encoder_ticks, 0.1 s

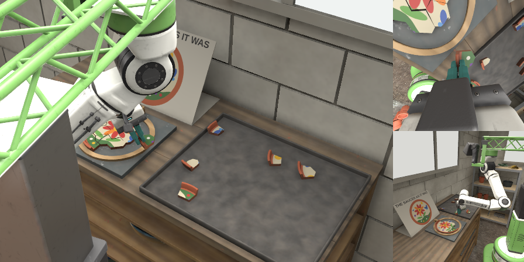R joints -130 50 113 124 -58 -84 -46, 557 154 956, 22 -21 -95, 69 -66 30, 8. Torso joints 594. Base. Camera -504 -438 1970, 72 27 -63, 36 -93 1
569,2617,3328,3456,1392,1094,1527,8,594,0,0,2048

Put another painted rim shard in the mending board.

464,2606,3308,3436,1413,1107,1438,0,593,0,0,2048
